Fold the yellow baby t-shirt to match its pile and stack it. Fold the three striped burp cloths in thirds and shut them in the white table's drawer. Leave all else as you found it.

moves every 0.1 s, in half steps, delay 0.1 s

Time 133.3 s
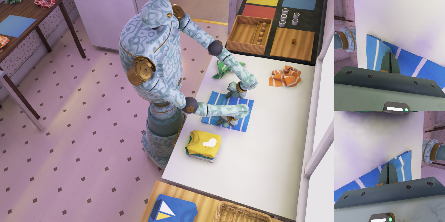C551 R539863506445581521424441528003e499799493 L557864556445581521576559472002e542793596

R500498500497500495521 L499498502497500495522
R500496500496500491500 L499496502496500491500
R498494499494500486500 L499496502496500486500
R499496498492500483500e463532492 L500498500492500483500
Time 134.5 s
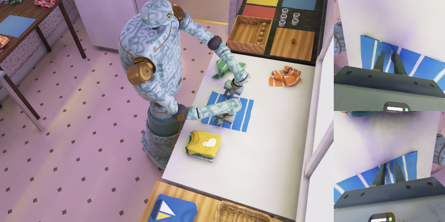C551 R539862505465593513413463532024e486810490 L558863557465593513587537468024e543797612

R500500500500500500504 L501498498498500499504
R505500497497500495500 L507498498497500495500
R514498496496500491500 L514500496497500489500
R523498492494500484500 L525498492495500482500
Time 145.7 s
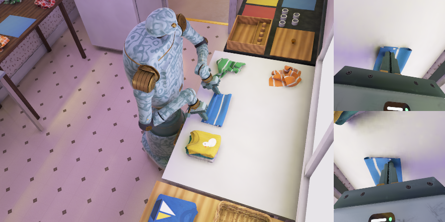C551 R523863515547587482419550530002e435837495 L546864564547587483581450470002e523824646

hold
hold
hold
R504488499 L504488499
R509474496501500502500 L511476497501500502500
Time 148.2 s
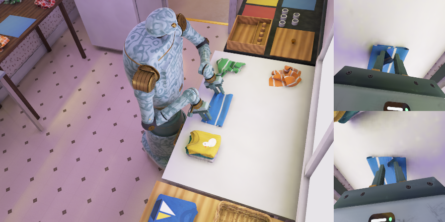C551 R525862514541590485416544531026e441838495 L550862563542590485584456469026e525824643

R493498504505500512500 L491498504503502511500
L493498502503500505500
hold
L500500500
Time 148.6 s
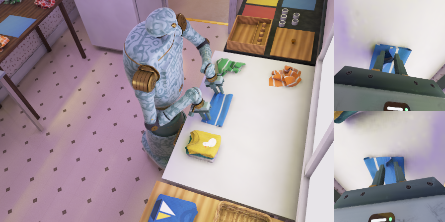C551 R524861515535593487413538532026e444838495 L548862563536592487587462468026e526824642

hold
R498498501 L498500501
R491498504501500504500e505500491 L491500504501500504500
R484500506502500507500e507498490 L479500507504500507500
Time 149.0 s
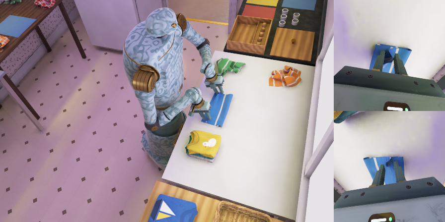C551 R524861515535593487413537532026e443838495 L548862563535593487587462468026e526824642

R479500509506500510500 L472500511505500512500
R474498511507502512500 L465498513504500514500
R470492512504502514500 L462494516504500514500
R470488510504500514500 L465490515504500514500
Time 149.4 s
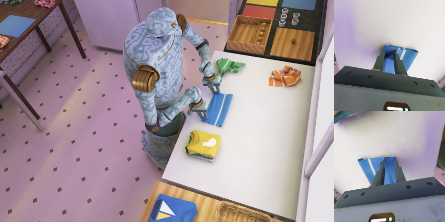C551 R518861517527596490410528534026e445837492 L541861566526596490590472467026e524825642

R477480508504500514500 L473480513505500512500
R484470504505500512500e548486447 L482470512506500510500
R493458502504500507500e570472422 L492460508504500509500
R500454500503500505500e590452402 L496456505502500507500e543474493
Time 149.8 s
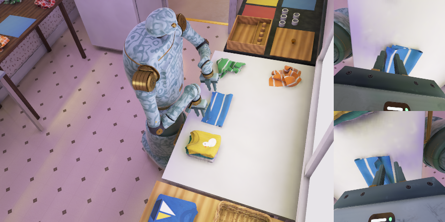C551 R515855518519598493408520534026e454834481 L537855568519598493592480466026e526824642

R503458497503500505500e582448413 L501460504503500505500e551464496
R502468494e560456442 L503470505e544468498
R501482496501500504500e531476471 L499484502501500502500
Re511490491 L498494501
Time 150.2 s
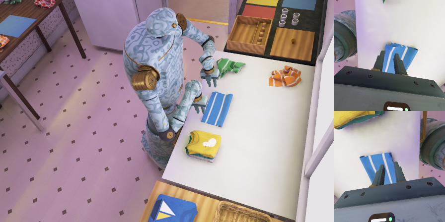C551 R515848518517598494408518534026e466827469 L537849569517598494592482466026e534819641

hold
hold
hold
B498504495
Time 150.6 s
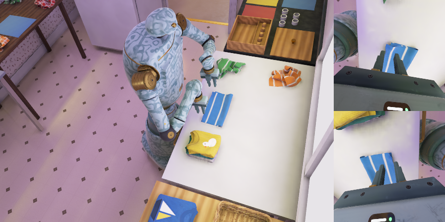C551 R515848518516599494408517534026e467825468 L537849569516599494592483466026e534818641

B496510485
B493517473
R499498504 B490524463
B488531454
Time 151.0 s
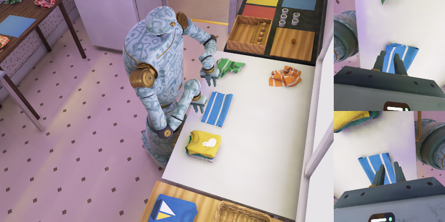C551 R512848519515599493410517539026e463825472 L537849570516599493590483461026e537818642

B486537447
B484541440
B483543435
B483545432
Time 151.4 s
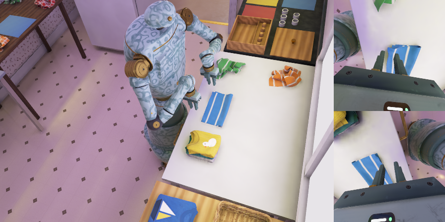C551 R504848528514599491417517553026e449825487 L536849573514599491583483447026e548818644

B483546432
B483546433
B484544436
B485540440
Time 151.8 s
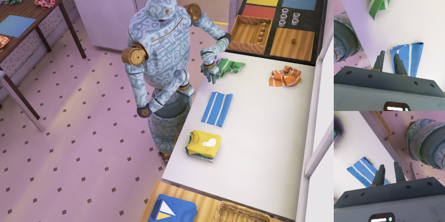C551 R495848540512599488431517570026e431825516 L536849577512599488569483430026e565818643

B486536446
B488531454
B490524464
B493517474
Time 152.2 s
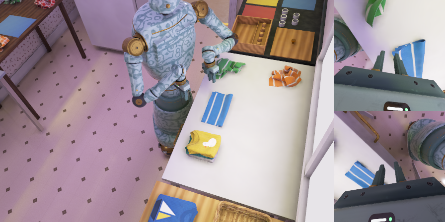C551 R491848548510599486441517579026e425825530 L537849579510599486559483421026e573818642

B496510485
hold
hold
hold
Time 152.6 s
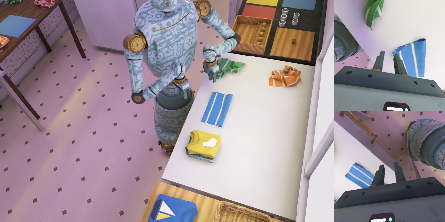C551 R490848550509599486444517581026e423825537 L537849580510599486556483419026e576818641

hold
hold
R498500491496494501506
R496500478490488499500
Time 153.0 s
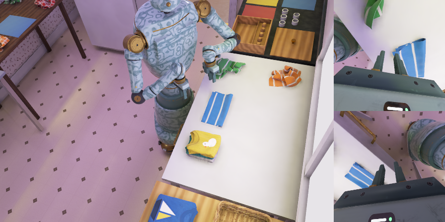C551 R490848550510598485442518580032e423825536 L537849580510599486556483419026e576818641

R493500465484480500500
R490502460480476498500
R489506457480474498500
R489510457480472498500
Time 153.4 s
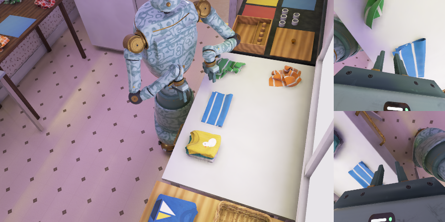C551 R488849541514596475431528566032e417825538 L537849580510599486556483419026e576818641

R489512457477472500500
R489512457477474500500
R489512457478474498500e452498516
R488514459478474498500e448494517
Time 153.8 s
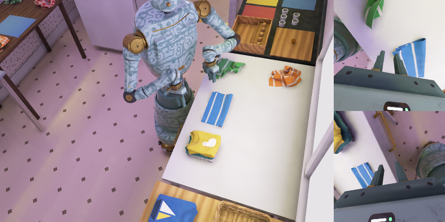C551 R487851533520591465421536549032e410826541 L537849580510599486556483419026e576818641

R486518461478478496500e449494519
R486522461479486494500e450496523
R484530462479496492500e452496530
R479536463480504488500
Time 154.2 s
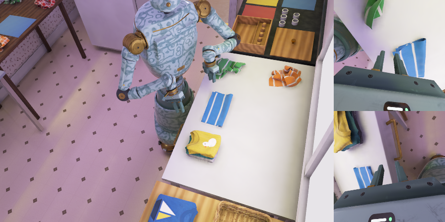C551 R484856525528584454416545532032e399825545 L537849580510599486556483419026e576818640

R474548466481508486500
R472558467481508486500
R469564469481508486500
R467566470481508486500
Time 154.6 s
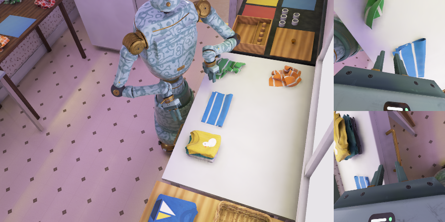C551 R478869516533573441424558529032e388824555 L537849580510599486556483419026e576818641

R471556477484506489500e480498526
R480542488490504493500
R490522493
hold
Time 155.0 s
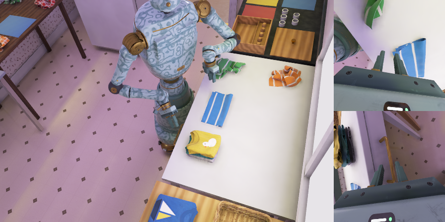C551 R474878513535566434428564526032e385824559 L537849580510599486556483419026e576818641

hold
hold
R504506495500502500495
R508512486
R512518480
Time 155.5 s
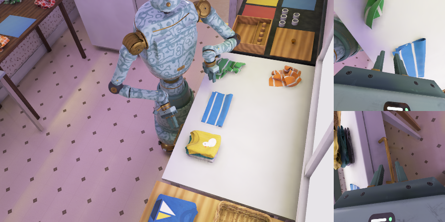C551 R474878512535566434428564526027e385824559 L537849580510599486556483419026e576818641

R513524477
R511524476
R510520480
R509516484
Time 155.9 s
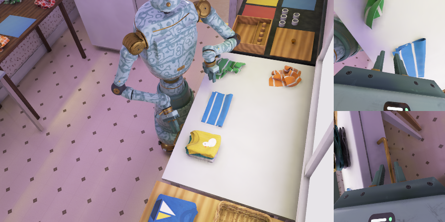C551 R477883508535566434428564527027e389826558 L537849580510599486556483419026e576818641

R509516484
R506514485
R506512487
R505508491
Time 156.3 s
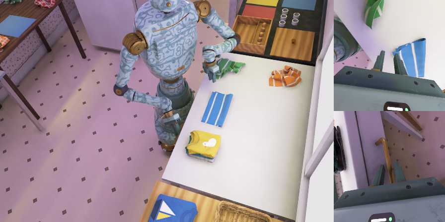C551 R478887504535566434428564527027e393828557 L537849580510599486556483419026e576818641

R503504497
R501502498
hold
hold
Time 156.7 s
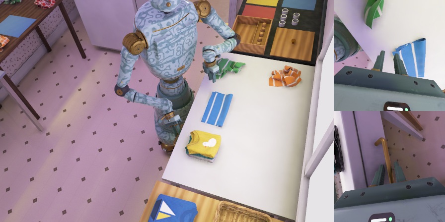C551 R479888503535566434428564527027e394828557 L537849580510599486556483419026e576818641

hold
R499498502500500500473
hold
hold
hold
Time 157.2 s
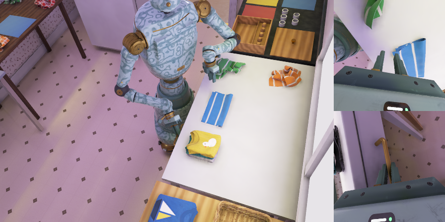C551 R479888503535566434428564527012e394828557 L537849580510599486556483419026e576818641

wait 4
R498500501
R493500502
R489500503
R484500506
R481500507
R481500507
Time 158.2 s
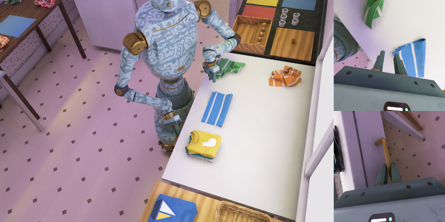C551 R479888503535566434428565526012e393828557 L537849580510599486557483419026e576818641

R481500507
R481500507
R481500507
R481500507
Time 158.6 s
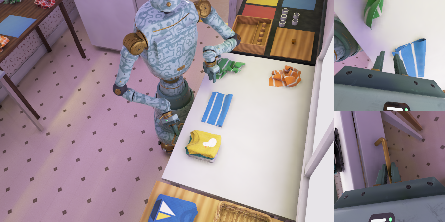C551 R476888504535566434428565526012e391827558 L537849580510599486556483419026e576818641

R484500506
hold
hold
R491500504
